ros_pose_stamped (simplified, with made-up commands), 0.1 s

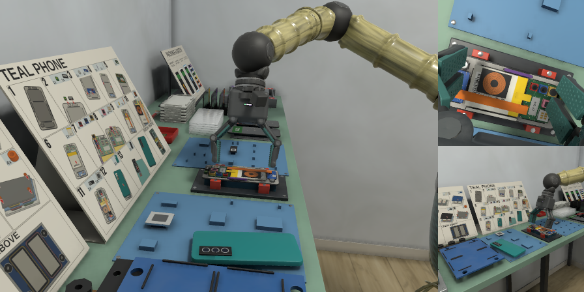R 571 220 58, -13 34 -93, 93 36 0, 103. Camera 309 859 338, 42 -84 -34, -89 -46 4
pose: {position: {x: 0.5709, y: 0.2195, z: 0.0581}, orientation: {x: -0.558, y: -0.809, z: -0.105, w: 0.150}}
gripper: {position: 0.1033}

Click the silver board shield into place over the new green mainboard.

pose: {position: {x: 0.5854, y: 0.2607, z: 0.0668}, orientation: {x: -0.553, y: -0.802, z: -0.128, w: 0.187}}
gripper: {position: 0.0793}
